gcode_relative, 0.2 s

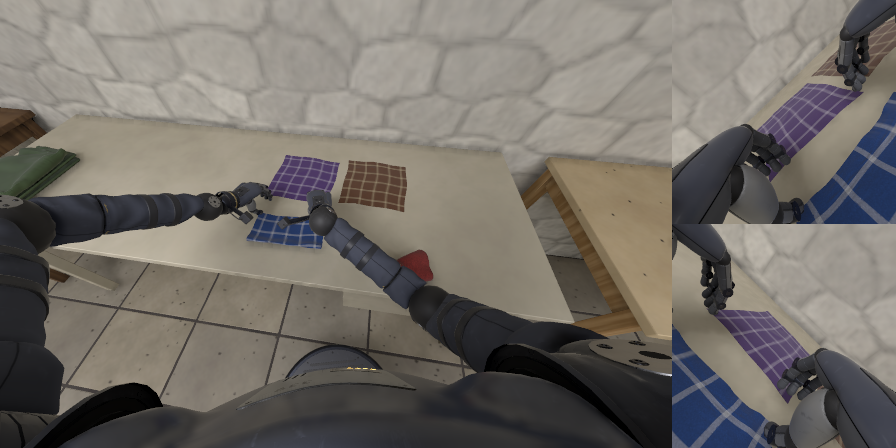R 607 25 848, 31 3 -95, 95 8 31, 41, tips 15 19 124, 21 74 126, 4 75 125, -13 75 121, -28 77 109. L 650 200 848, 27 -16 -95, -81 49 -31, 40, tips 15 -19 124, 21 -75 126, 4 -74 125, -13 -75 121, -28 -77 109. Base. Head -5 55. Camera 122 -6 1453, 57 -5 -82, -9 -100 0

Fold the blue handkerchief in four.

T1 G91 G1 X3.4 Y-2.4 Z-1.2 A-0.1 B-0.9 C0.0 S41.0
T2 G91 G1 X-2.7 Y2.1 Z3.9 A0.5 B0.5 C-2.5 S45.2
T2 M100 (thumb) 0.2 2.2 0.1
T2 M100 (index) 0.0 -1.7 0.0
T2 M100 (middle) -0.1 -3.6 0.1
T2 M100 (ring) 0.0 -1.9 0.0
T2 M100 (little) -0.1 -2.8 0.0
